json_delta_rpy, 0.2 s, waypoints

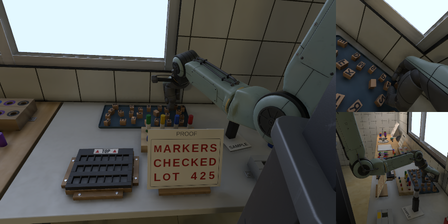R 480 324 34, 0 0 -100, 93 37 0, 9, tips 22 36 129, 24 77 131, 8 52 90, -13 49 80. Base. Camera -239 199 470, 83 14 -54, 22 -97 8

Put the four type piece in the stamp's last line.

{"arm": {"position": {"x": 1.9, "y": 1.2, "z": -6.1}, "rotation": {"roll": 0.3, "pitch": 0.4, "yaw": 3.5}, "thumb": {"thumb_x": -0.1, "thumb_y": 0.1, "thumb_z": 0.0}, "index": {"index_x": -0.3, "index_y": -0.7, "index_z": 0.2}, "middle": {"middle_x": -0.1, "middle_y": 0.1, "middle_z": -0.4}, "ring": {"ring_x": 0.0, "ring_y": 0.1, "ring_z": 0.0}}}
